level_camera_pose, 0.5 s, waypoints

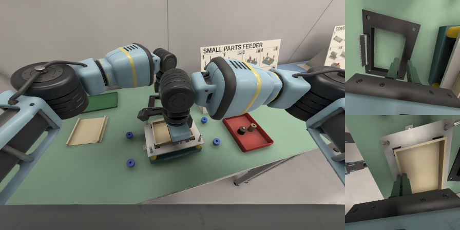R 9 365 208, 0 100 0, -25 0 97, 3. L -31 401 428, 0 100 1, 0 1 -100, 22. Base. Head 0 49. Camera 1337, 0 75 66, 100 0 0
R502591302500600500475500597003 L492600357500600501500501400022 B500500500 E500500

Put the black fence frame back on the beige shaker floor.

R502592302501600500475500597014 L492608357
